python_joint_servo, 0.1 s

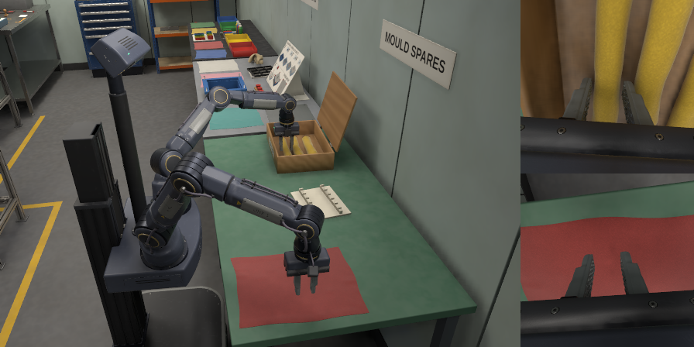R joints 22 27 -6 71 -16 74 -116, 480 -475 92, 0 0 -100, -100 -5 0, 31. L joints 30 46 20 51 -34 80 -102, 573 461 35, 0 0 -100, 100 0 0, 36. Torso joints 407. Base. Camera 292 -1295 948, 8 86 -51, 99 -10 -2
right.servo_j([0.375, 0.471, -0.103, 1.231, -0.272, 1.294, -2.027])
right.gripper.move(0.031)
left.servo_j([0.526, 0.807, 0.341, 0.894, -0.588, 1.392, -1.786])
left.gripper.move(0.036)
torso.move(0.407)
base.move(0.000, 0.000, 0.000)

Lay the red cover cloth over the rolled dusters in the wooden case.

left.servo_j([0.503, 0.783, 0.343, 0.844, -0.580, 1.465, -1.799])
left.gripper.move(0.039)
